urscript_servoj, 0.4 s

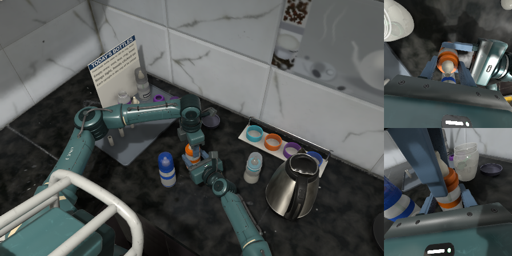R joints 69 5 -87 67 124 -13 123, 546 215 69, 26 93 -26, 96 -27 0, 53. L joints 94 37 -88 79 92 -94 -162, 544 211 115, 1 -1 -100, -41 -91 1, 50. Torso joints 357. Base. Camera 88 -248 998, 45 45 -77, 69 -72 -2
servoj([1.1957, 0.0787, -1.5241, 1.1630, 2.1699, -0.2328, 2.1529]) # right
rq_move(133) # right
servoj([1.6319, 0.6467, -1.5369, 1.3852, 1.6090, -1.6391, -2.8209]) # left
rq_move(139) # left
set_torso([0.357])
set_base([0.000, 0.000, 0.0000])

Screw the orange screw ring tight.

servoj([1.1861, 0.0790, -1.5024, 1.1554, 2.1734, -0.2669, 2.1272]) # right
rq_move(148) # right
servoj([1.6335, 0.6459, -1.5391, 1.3855, 1.6051, -1.6428, -2.8393]) # left
rq_move(102) # left
set_base([0.000, 0.000, 0.0001])
